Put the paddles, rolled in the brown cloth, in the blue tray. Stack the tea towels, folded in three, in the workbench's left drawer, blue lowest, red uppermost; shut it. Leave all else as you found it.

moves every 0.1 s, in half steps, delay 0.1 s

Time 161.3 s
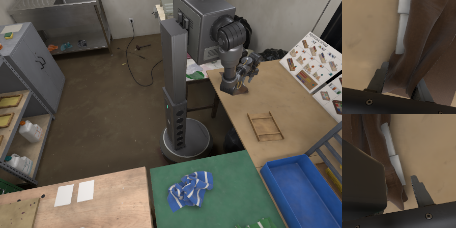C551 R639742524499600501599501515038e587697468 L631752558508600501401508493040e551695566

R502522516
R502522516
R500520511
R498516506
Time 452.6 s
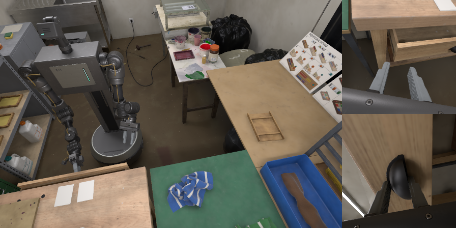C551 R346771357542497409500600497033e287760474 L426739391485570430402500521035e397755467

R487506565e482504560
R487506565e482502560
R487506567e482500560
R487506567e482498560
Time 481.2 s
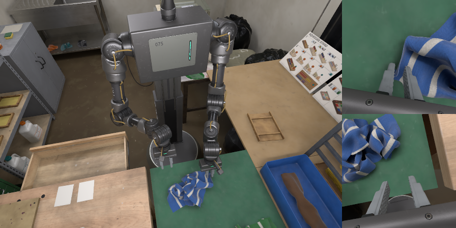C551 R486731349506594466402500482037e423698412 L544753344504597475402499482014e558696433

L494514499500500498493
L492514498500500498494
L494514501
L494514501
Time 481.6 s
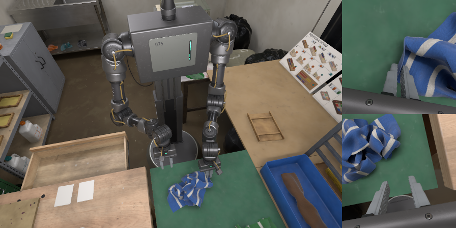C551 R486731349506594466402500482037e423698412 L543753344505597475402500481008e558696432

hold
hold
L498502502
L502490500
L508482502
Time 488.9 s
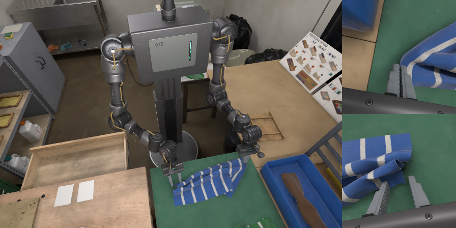C551 R498752333516585450405500470037e423695402 L597748362505597476402500482002e563700446

R500510492
R497510493500500502497
hold
hold
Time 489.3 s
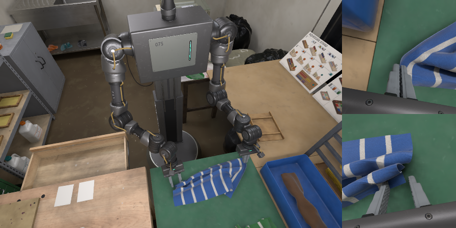C551 R498752333517585450405500469037e424695402 L596748362505597476402500482002e563700446

hold
R497506497
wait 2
R499506496500488502500
R499504494500476502495
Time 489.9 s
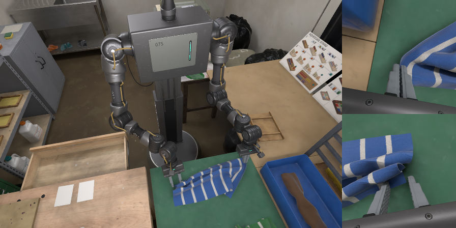C551 R498752333517585450405501468035e424695402 L596748362505597476402500482002e563700446

R501504496502482502500
R502506498502494502489
R504504501
R504504501500502502492
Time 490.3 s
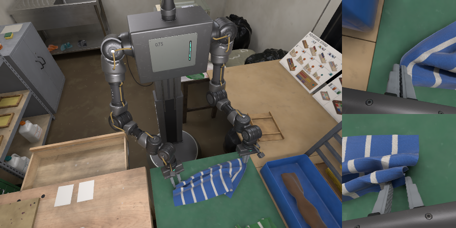C551 R499752332522585453409500458024e424695402 L596748362505597476402500482002e563700446

R506504501
R505504503500500500496
R507504504
R505504503500500500494
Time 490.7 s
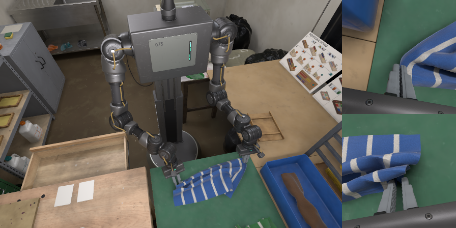C551 R500752333522585452409500459012e425695402 L596748362505597476402500482002e563700446

R509504504500500502494
R508504502500500502495
hold
hold
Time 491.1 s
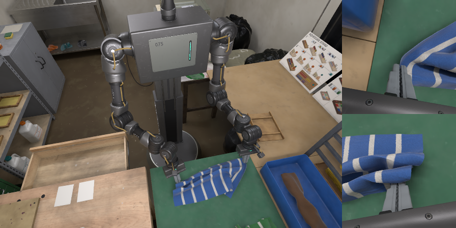C551 R501752333521585452409500459002e425695401 L596748362505597476402500482002e563700446

hold
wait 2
R503494507
R502484511
R500476508
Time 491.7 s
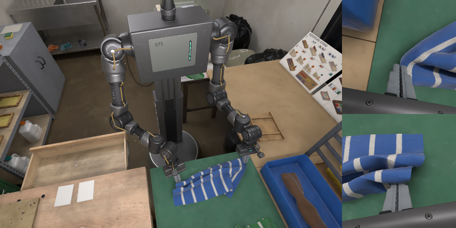C551 R502752334522585452409500459002e425695402 L596748362505597476402500482002e563700446

R500476508
R499484506
hold
hold
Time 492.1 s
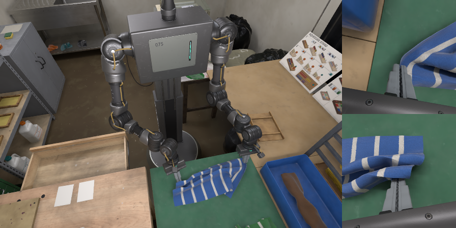C551 R502747335522585452409500458002e424695403 L596748362505597476402500481002e563700446

hold
hold
hold
R496482501500504500500 L495482497496500499500
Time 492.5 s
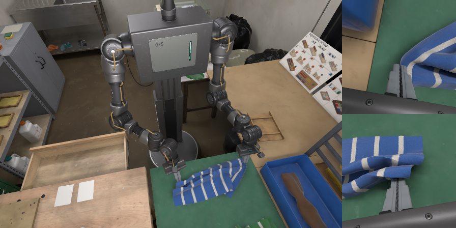C551 R502748335522585452409500459002e424695403 L597748362505597476402500481002e563700446

R492466500498508500500 L490466492492498498500
R490462500498508500500 L488460491492498498500
R490460500498510500500 L487460493492498498500
R490460500498510500500 L488460491492500498500
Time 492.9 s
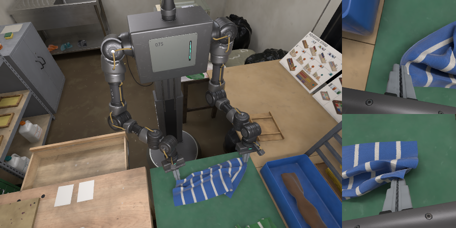C551 R500741335519585450407500463002e423695402 L594741360506596471402501480002e561700447

R490460500498508500500 L488460491492500498500
R490462500498508500500 L488460491490498500500
R490462498498510500500 L489460493490498500500
R490462498498510500500 L490460492492498498500
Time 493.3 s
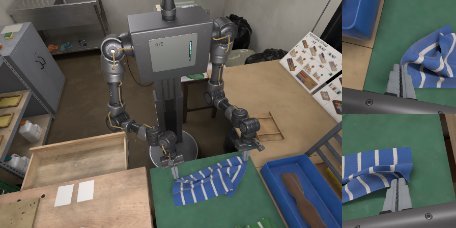C551 R497731335516584448404500471002e420694400 L591731358507593464402500479002e559700448

R490460500498510500500 L488460491492498498500
R490462500498508500500 L488460491492498498500
R490462498498508500500 L490462492492498498500
R494478501 L493478494494500499500
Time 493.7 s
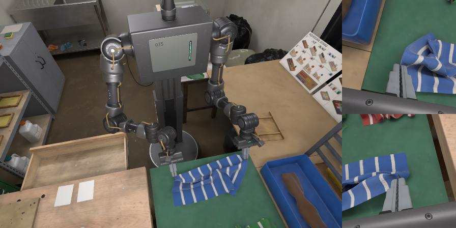C551 R495723335513583446403500476002e419692397 L589723357509591459402500478002e560700448

hold
L500500500
hold
hold
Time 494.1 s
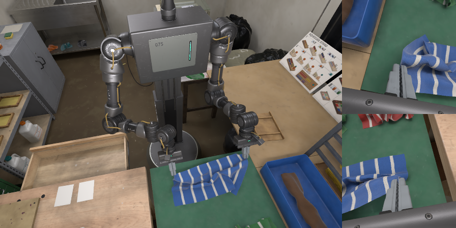C551 R495722335513583445403500477002e418691395 L589722356509590458402500478002e560700448

hold
hold
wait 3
R493478494496502499500 L495480495496500499500
R484456488494502499500 L488460489492500498500
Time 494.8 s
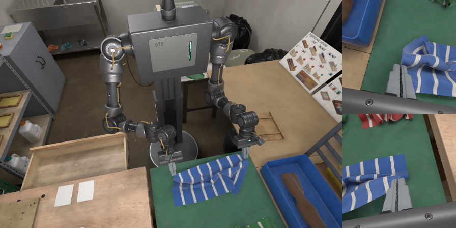C551 R495721335513583445403500478002e417691394 L588721356509590457402500478002e560700448

R478448487494500499500 L486454489490500498500
R478450489494500499500 L486454489490500498500
R479448485494500499500 L486454489490500498500
R481450485494500499500 L486456489490500498500
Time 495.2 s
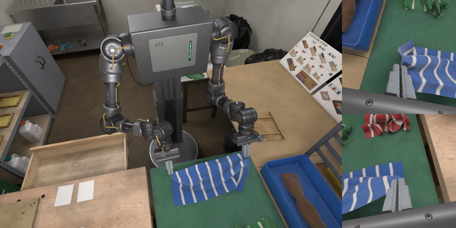C551 R490710332513580441403500478002e415690394 L586711353511587451402500478002e562700446

R482450488494500499500 L488454489488500497500
R481448485494502501500 L489454487490500498500
R481448485494502501500 L487454487490500498500
R479450485494500499500 L486454489490500498500
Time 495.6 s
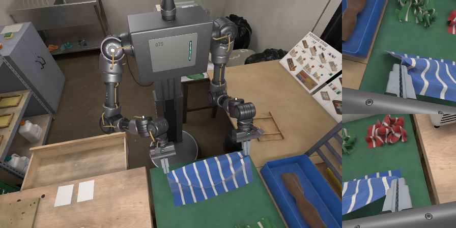C551 R487700330514578438402500478002e415690393 L583702351513583445402500478002e564700445

R480450487494500499500 L486454489490500498500
R482450490494500499500 L486454489490500498500
R479448485494500501500 L488454489488500497500
R480450487494500499500 L486454489490500498500
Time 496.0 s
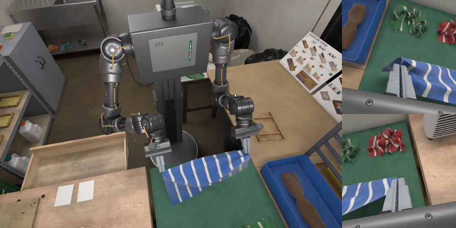C551 R482688327515574435403500477002e416689392 L580691348514578439402500478002e568698441

R479448485494502499500 L487454487490500498500
R481450485494502499500 L486456489490500498500
R480448487494500499500 L486454489490500498500
R482452490494500499500 L488458489490500500500
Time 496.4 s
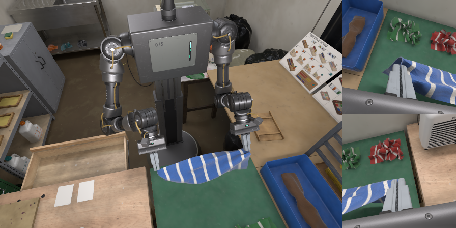C551 R478678324515572432402500478002e417688389 L577682346516573434403501478002e571697437

R489470493 L493474494
L498490500
L500498500
hold
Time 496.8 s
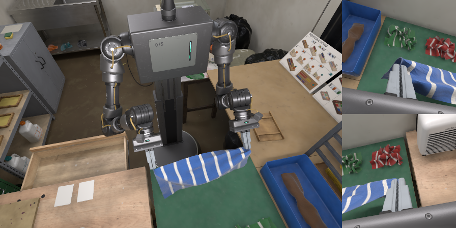C551 R476671322516570430403500478002e418687387 L576676345516570430403500478002e572696434

hold
hold
hold
hold
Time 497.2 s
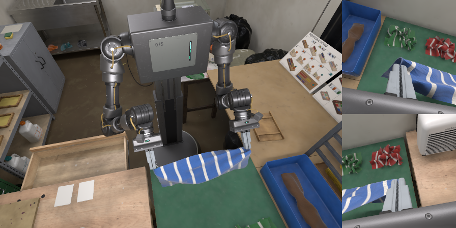C551 R476672322516570430402500478002e418687387 L576676345516570430403500478002e572696434

hold
hold
hold
hold
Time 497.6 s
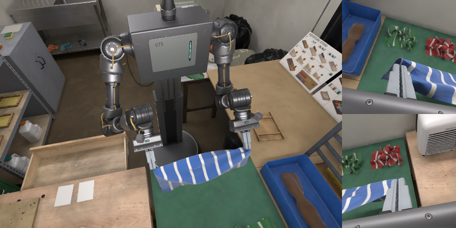C551 R476672322516570430402500478002e418687387 L576676345516570430403500478002e572696434

hold
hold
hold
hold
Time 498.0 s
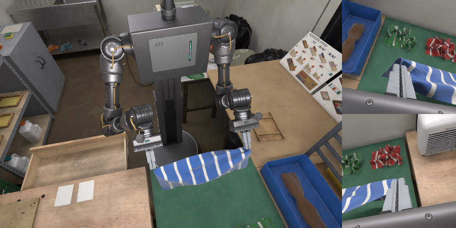C551 R476672322516570430402500478002e418687387 L576676345516570430403500478002e572696434

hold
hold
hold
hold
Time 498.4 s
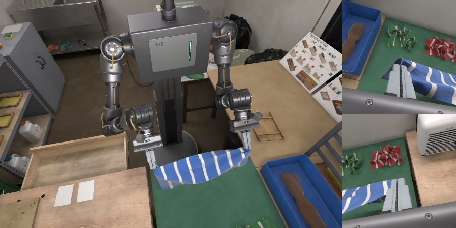C551 R476672322516570430402500478002e418687387 L576676345516570430403500478002e572696434

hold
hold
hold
R531516478502500500500 L539516482
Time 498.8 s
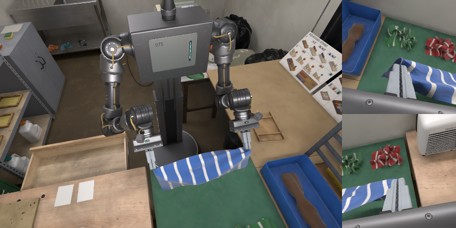C551 R476672322516570430402500478002e418687387 L576676345516570430403500478002e572696434

R565532457 L576532462502500498500
R581538450504500501500 L592540453504500501500
R583538449504500501500 L597538452504498501500
R582538453504500501500 L592538455504498499500
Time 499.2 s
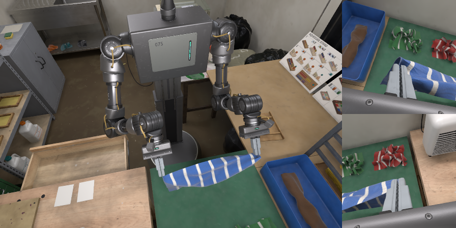C551 R487677315515571431402500478002e425685383 L588682338515571432402500478002e565695431

R572536461504498501500 L584536463504498499500
R543540489506498501500 L551540491504498499500
R510544521506500501500 L516542522506498499500
R494544538506500499500 L496544536506500499500
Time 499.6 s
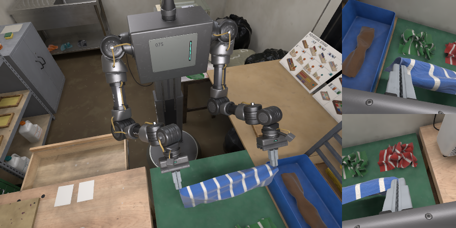C551 R501686307514574434403499478002e435683379 L604691331515574434402500478002e560692422

R489544541506500499500 L489542539506500501500
R488552546510500502500 L488550544510500502500
R486560552512500503500 L488558553512500503500
R489564559514500503500 L487562557514500503500
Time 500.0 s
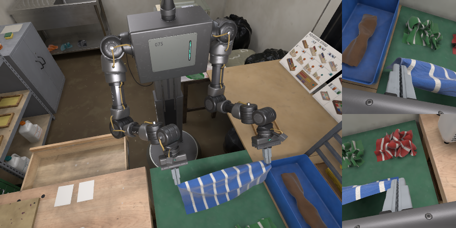C551 R499696316514577438403500478002e431687385 L603701340514577438403500478002e557695430

R486562562513500505500 L489558559514500503500
R484562562513500505500 L487558561514500503500
R484562562514500503500 L485560560514500503500
R486562562514500503500 L487562559514500503500
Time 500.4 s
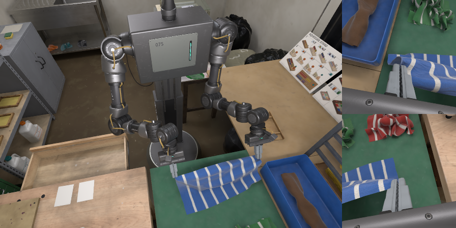C551 R496712331512584447403499477002e425693396 L600716354512584447402500478002e552699444

R487562561512500503500 L487560557512500503500
R487556557510500502500 L488552553512500503500
R488550555508500502500 L490544547512500503500
R488548553506500501500 L490540543512500503500
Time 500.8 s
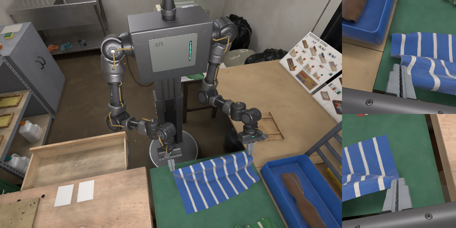C551 R493724344510588454403500477002e419695403 L597728366510589455402500478002e549700453

R487548550504500501500 L490540543510500502500
R489546551506500501500 L490540543510500502500
R489544551506500501500 L491538541510500502500
R488546553506500501500 L492540543512500503500
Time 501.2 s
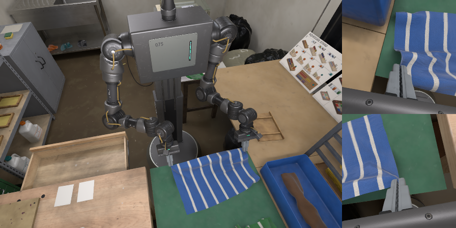C551 R490735355509590458403500477002e413695406 L595736375509592462402500478002e547701460

R489546551506500501500 L490540543512500503500
R489548551506500501500 L490538543510498502500
R489544549506500501500 L491536539510500502500
R493526531 L494522525
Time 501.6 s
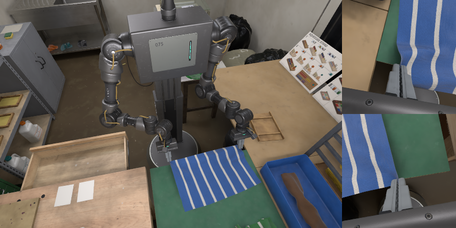C551 R488745366508592461403499477002e408694408 L593745384507595470403500478002e547701466

L498506508502500500500
R500500500 L500500500
hold
hold
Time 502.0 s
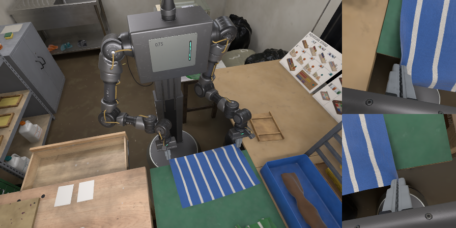C551 R487747369508592462403500477002e408694409 L592747386507596471402500478002e547701467

hold
hold
hold
hold
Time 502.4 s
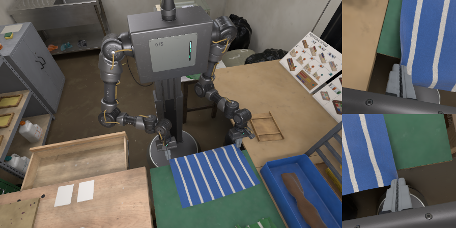C551 R487747369508592462403500477002e408694409 L592747386507596471402500478002e546701467

hold
L500500500500500500510
L500500500500500500508
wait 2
L500500500500500500510
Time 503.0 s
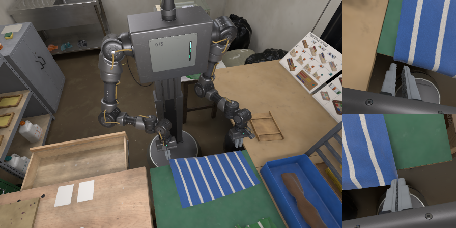C551 R487747369508592462403500477002e408694409 L592747386507596471402500478010e546701467

hold
hold
hold
hold
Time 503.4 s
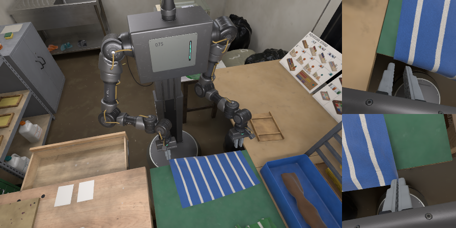C551 R487747369508592462403500477002e408694409 L592747386507596471402500478020e547701467

hold
hold
L500498500500500500506
L502482500498502500500
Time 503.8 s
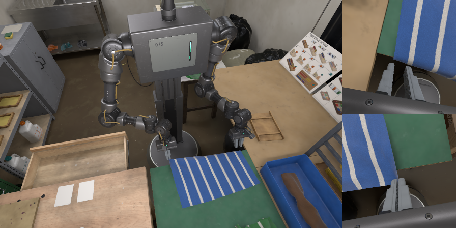C551 R487747369508592462403500477002e408694409 L592747386507596471402500478020e547701467

L504466499494504499500
L502472498e489498493
Le510502502
hold
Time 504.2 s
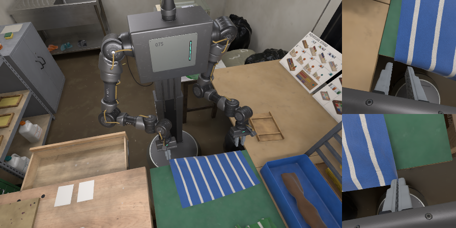C551 R487747369508592462403500477002e408694409 L593742386507595469402500480026e544701465

Le514502503
L502490500498502500506
L504470501496504499500
L485466486494504499507
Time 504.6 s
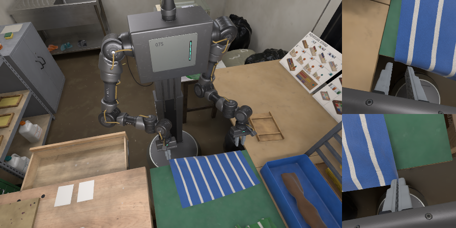C551 R487747369508592462403499477002e408694409 L593740386506594468402500481027e545701465

L455478461490504498500
L435490444488504497500
L428492439486506499500
L428492439486506499500
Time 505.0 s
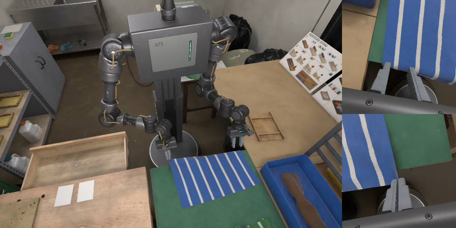C551 R487747369508592462403500477002e408694409 L585736379507592462401500483033e548701468

L422490436486506499500
L441492452490504500500
L472496477494502501500e515500497
Le513500507
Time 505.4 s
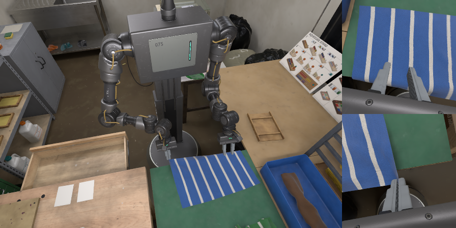C551 R487747369508592462403500477002e408694409 L570735367506588454401500487033e556702466

L498498500e516500510
Le519500506
Le518500504
Le518500502
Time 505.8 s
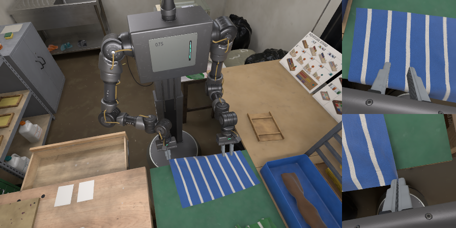C551 R487747369508592462403500477002e408694409 L569734366506588453401500487033e562702468

L490498492498502500503e530498494
L462494469494504501500e563494475
L436492447490506500500e581488450
L426494438488506499500e572484432
